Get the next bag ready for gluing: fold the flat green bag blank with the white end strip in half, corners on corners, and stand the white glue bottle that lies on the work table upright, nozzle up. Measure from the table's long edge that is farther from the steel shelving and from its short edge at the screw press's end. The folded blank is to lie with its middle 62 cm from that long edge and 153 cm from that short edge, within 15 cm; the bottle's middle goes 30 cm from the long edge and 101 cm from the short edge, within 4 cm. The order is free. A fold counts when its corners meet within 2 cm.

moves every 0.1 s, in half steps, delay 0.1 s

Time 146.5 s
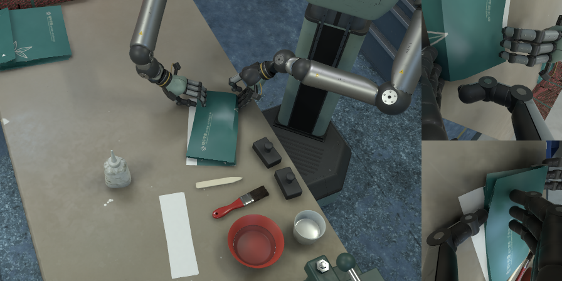C557 R503851522570571496571430497027t500486643i523531647m500531647r477531647e476742571 L530836526428569504431428503034t500477606i523425646m500426646r477426646e643773471

R500482504 L517486488
R488482503 L515488490
R482488500
R486500500
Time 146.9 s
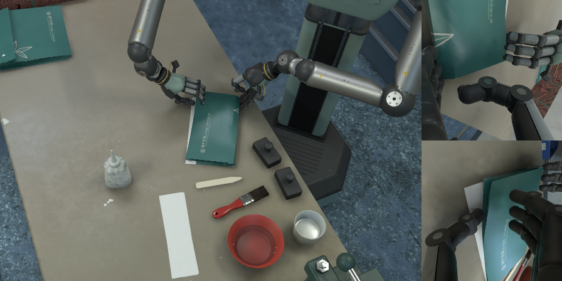C557 R500848522571571496571429497032t500481645i523531647m500531647r477531647e475741571 L532834524427569504432427503034t500477606i523426646m500426647r477426646e645772469

R494512501
R498516502 L502498502
R502514502
R504512502
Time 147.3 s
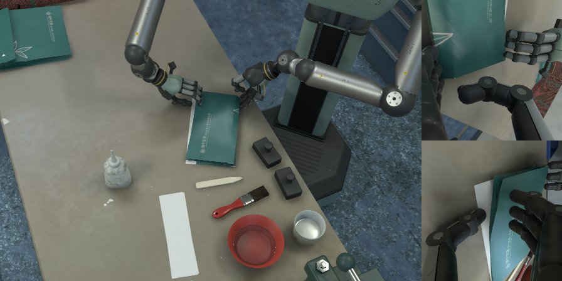C557 R499851522571570496570429497028t500485643i523531647m500531647r477531647e476743569 L532834524427568504432427503033t500477606i523426646m500426647r477426646e645772469

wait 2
Rt500490504
Rt500484505
Rt500478506 L494500501
Rt500473506 L486502502
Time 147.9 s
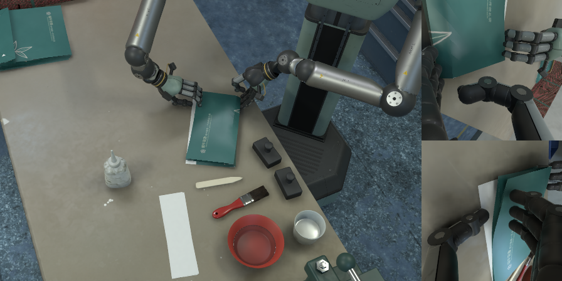C557 R499851522571571496570429497027t500487642i523531647m500531647r477531647e476743569 L532834524427568504432427503033t500477606i523426646m500426647r477426646e645772470

Rt500471506 L484502502
Rt500469505 L484502502500502500500
Rt500469505 L484504500
Rt500469505 L484504500
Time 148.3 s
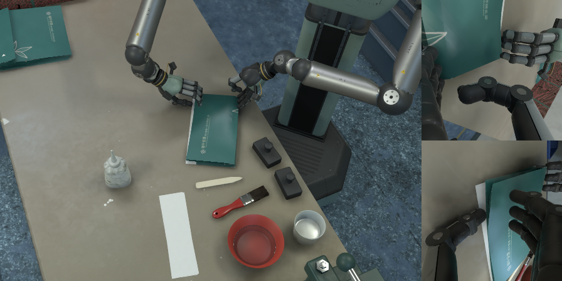C557 R499850522571570496570429497031t500483644i523531647m500531647r477531647e476743569 L528834524427569505432427504034t500477606i523426646m500426647r477426646e642772471

L490504499
hold
Rt500472504 L498500500
hold
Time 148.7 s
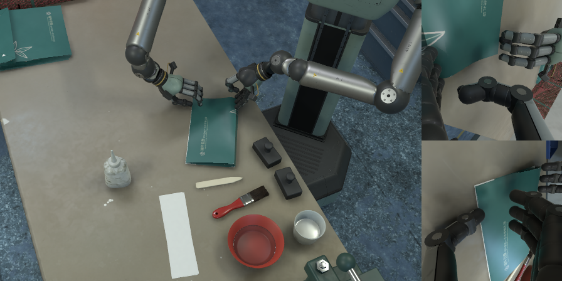C557 R500850522571570496570429497032t500482644i523531647m500531647r477531647e476743569 L527835524428569505431428504034t500477606i523425646m500425646r477426646e640772472

Rt500473504 L498502500
R500510502t500474504 L496504500
R498506502t500475504 L494508499
R494494503t500476504 L494514499
R486482504t500478504 L494518499
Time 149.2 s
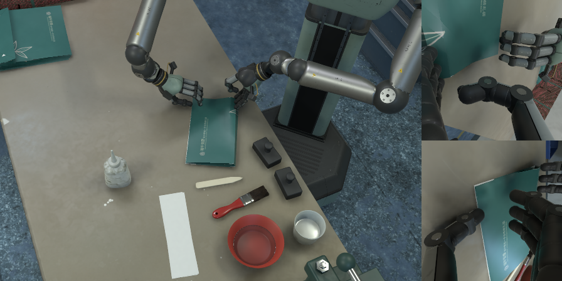C557 R499850522571571496570429497034t500479645i523531647m500531647r477531647e476742569 L526835524428569505431428504034t500477606i523426646m500426646r477426646e640773472

R476474503t500485503 L496522500
R468470502t500496501 L500526500
R464468500t500512498 L504526500
R462470501t500515498 L506526499
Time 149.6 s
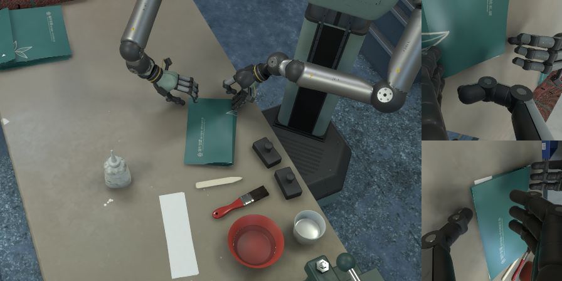C557 R493844522571571496571429497048t500466648i523531647m500531647r477531647e474739569 L525838524428570504430428504029t500477606i523431648m500430648r477426647e639773473

R468478502t500512498
R478484499 L504522500t500500501
R488492499 L502522500
Rt500502499
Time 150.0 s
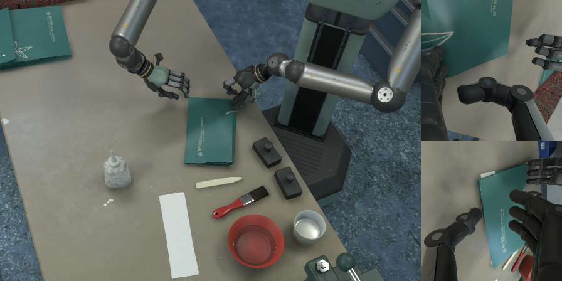C557 R487840522571571496571429497035t500479646i523531647m500531647r477531647e474738566 L526838524429570504430429504026t500477606i523433649m500433649r477427647e639773473

hold
Lt500500501
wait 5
R500500500
hold
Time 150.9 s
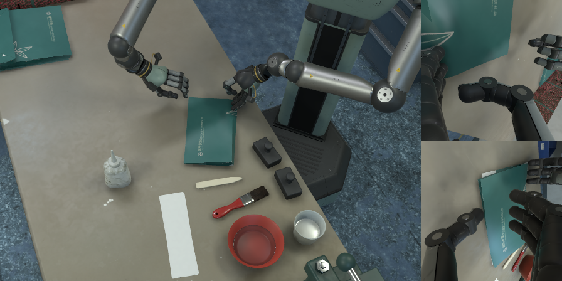C557 R486840522571571497571429497033t500480645i523531647m500531647r477531647e474738566 L526838524429570504430429504026t500477607i523433649m500433649r477427647e639773473

hold
hold
L502508500
L502492500
L504476498
